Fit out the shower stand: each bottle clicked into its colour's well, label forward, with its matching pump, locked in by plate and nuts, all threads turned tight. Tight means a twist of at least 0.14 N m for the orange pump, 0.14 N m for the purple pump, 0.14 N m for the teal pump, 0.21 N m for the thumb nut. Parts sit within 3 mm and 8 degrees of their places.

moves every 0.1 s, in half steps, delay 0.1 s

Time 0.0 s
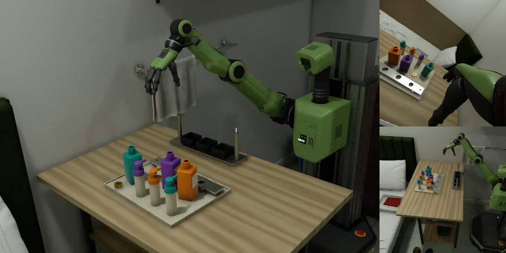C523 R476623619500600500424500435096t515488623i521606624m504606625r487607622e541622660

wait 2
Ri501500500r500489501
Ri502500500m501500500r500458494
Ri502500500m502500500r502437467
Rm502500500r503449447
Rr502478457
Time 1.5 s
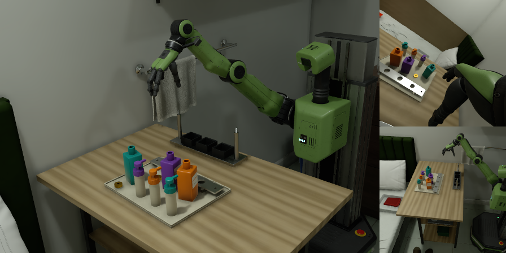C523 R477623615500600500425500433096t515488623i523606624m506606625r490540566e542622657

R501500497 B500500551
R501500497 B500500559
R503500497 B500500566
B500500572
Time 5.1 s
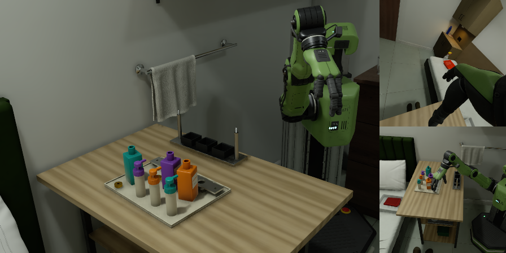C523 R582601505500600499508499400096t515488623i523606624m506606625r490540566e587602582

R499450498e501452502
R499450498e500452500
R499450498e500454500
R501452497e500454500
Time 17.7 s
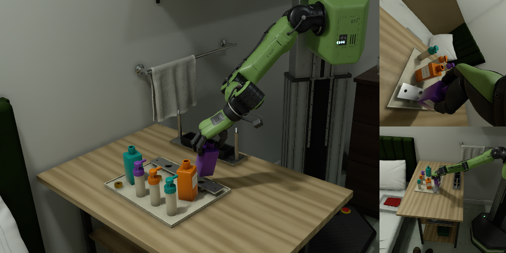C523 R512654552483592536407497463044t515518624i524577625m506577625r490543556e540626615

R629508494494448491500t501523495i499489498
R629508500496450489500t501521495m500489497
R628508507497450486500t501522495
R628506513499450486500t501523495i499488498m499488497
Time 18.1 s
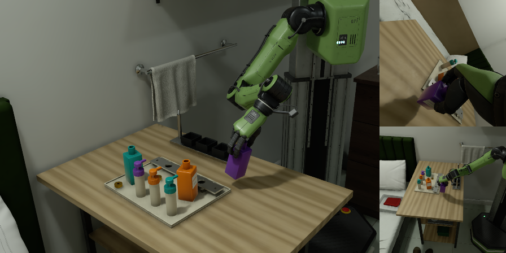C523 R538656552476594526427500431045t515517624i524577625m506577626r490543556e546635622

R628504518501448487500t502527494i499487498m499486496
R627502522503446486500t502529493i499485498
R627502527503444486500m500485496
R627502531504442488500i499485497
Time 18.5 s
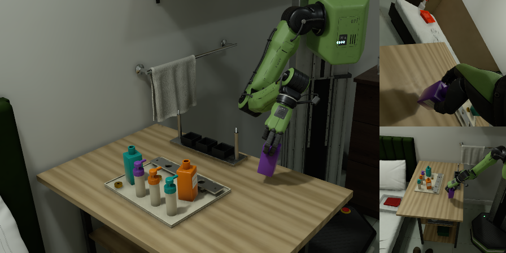C523 R563657556476595518458507409045t515518624i524577626m506577625r490543556e557645627

R624498535504440488500
R617496535504442490500t502527493i498487497m499486496
R607496535504448490500t502526494m499487497
R582496527505460491500
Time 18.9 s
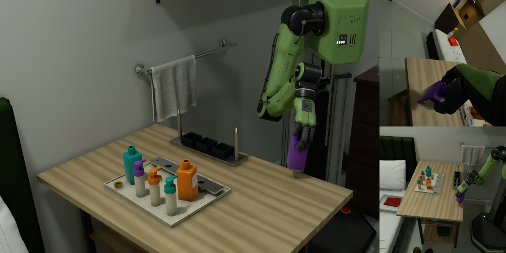C523 R587656564476597511499511401045t515517624i524577625m506577625r490543556e575654632

R556496521504474494500
R528498510503486497500t502527493m500486496
hold
hold
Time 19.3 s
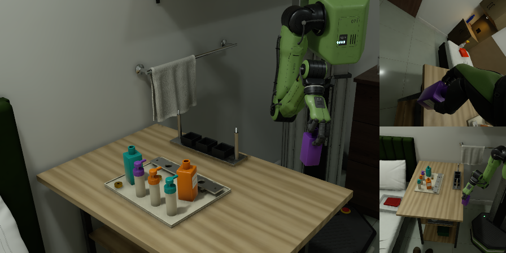C523 R597656567478597509516513402045t515517624i523577625m506577626r490543556e589657634

hold
B500500498
B500500492
B500500481
B500500469
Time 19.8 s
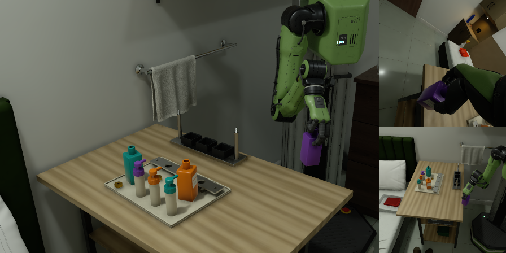C523 R596656567478597510515513402044t515518624i523577625m506577626r490543556e589657634

B500500459
B500500450
B500500442
R500500500500502500500 B500500435
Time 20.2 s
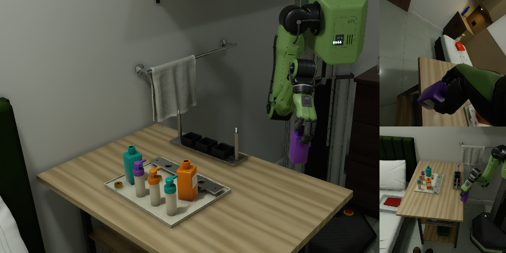C523 R586656573479597512505513401044t515518624i523577625m506577626r490543556e586657640

B500500429
B500500424
R501498502 B500500419
B500500416
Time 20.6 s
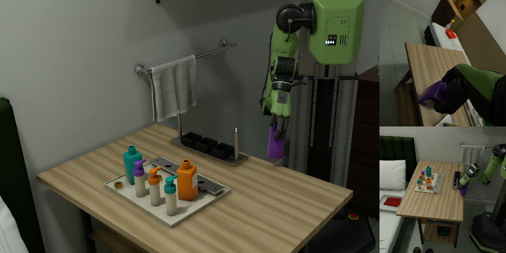C523 R569656586482597516484513402044t515518624i523577625m506577626r490543556e582657652

B500500415
R500500500 B500500415
B500500417
R500500500 B500500419
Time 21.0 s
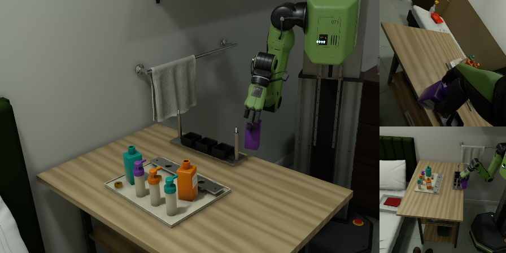C523 R552656605487597520461513409044t515518624i523577625m506577626r490543556e580657666

B500500423
B500500428
B500500435
B500500443
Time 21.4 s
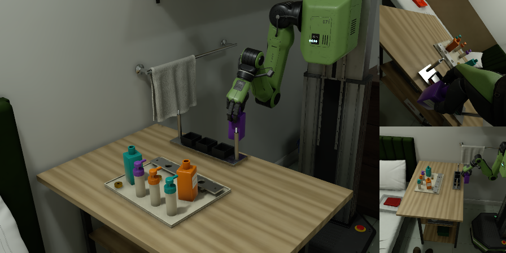C523 R541656627491597522442513420044t515518624i523577625m506577626r490543556e582657680

B500500451
B500500460
B500500469
R499500498t501527493i500486498 B500500480
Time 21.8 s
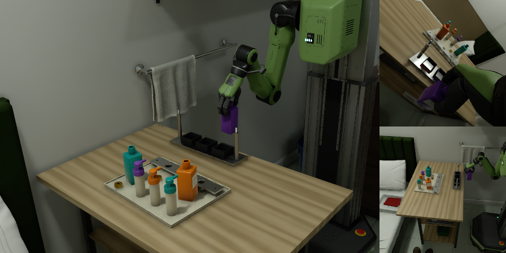C523 R536656642495597523430513429044t515518624i523577625m506577626r490543556e585657688

B500500491
R501500497500498500500
hold
hold
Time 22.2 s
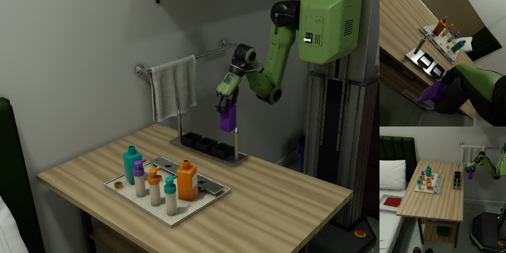C523 R535656646496597523428513432044t515517624i524577625m506577626r490543556e586657690

Rt501526494i498488498m499487496
hold
Rt502525494i499488498
hold
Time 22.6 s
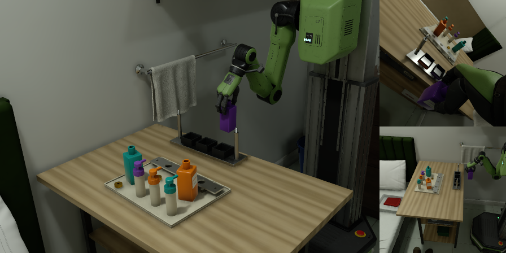C523 R535656646495597523428513431045t514517624i524577625m506577625r490543556e586657690

hold
R485498484496502501500
R467494466493504503500
R445484442488506503500
R430474427487506501500
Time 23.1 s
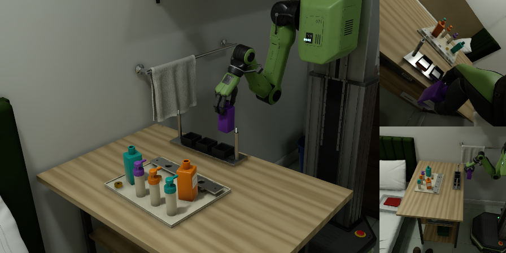C523 R532655642495598521428511432045t515517624i524577625m506577625r490543556e584657688

R422478419493500499500
R424488423497494499500
R441502439500492500500
R460508460502494499500
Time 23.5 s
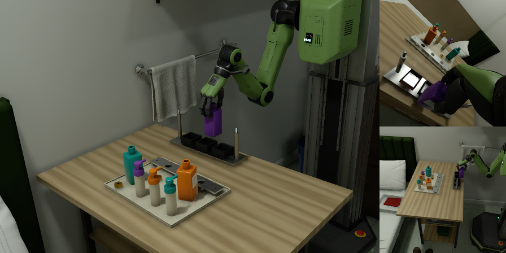C523 R517652627496599516427508432045t515517624i524577625m506577625r490543556e572652673

R481508480
hold
R500502500
hold
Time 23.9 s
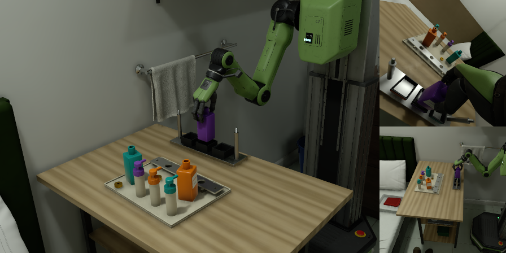C523 R511653621496599517429509430045t515517624i524577625m506577625r490543556e569650669

hold
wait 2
R501500502
hold
hold
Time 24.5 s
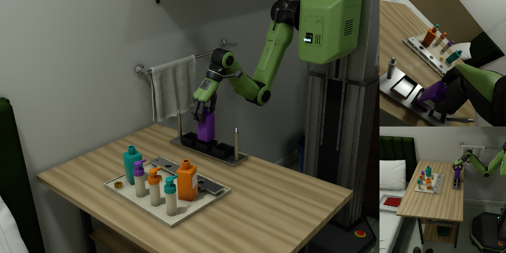C523 R511653622496599517429509430045t515517624i524577625m506577625r490543556e569650669

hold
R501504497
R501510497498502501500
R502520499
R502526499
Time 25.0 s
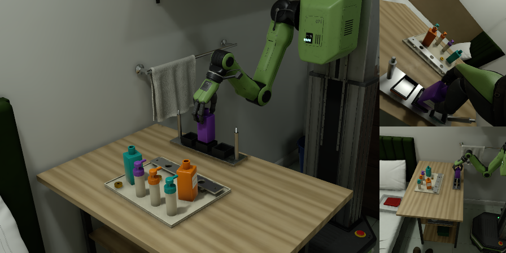C523 R512655621496599516429508430045t515517624i524577625m506577625r490543556e570651670

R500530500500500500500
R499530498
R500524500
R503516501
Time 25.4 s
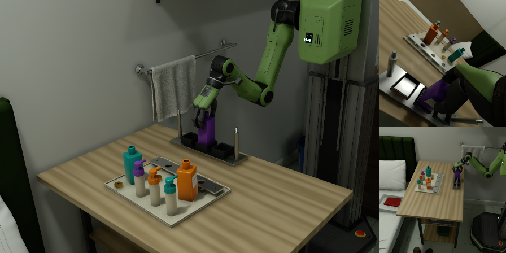C523 R511661621496599515429508430044t515517624i524577625m505577625r490543556e573652672

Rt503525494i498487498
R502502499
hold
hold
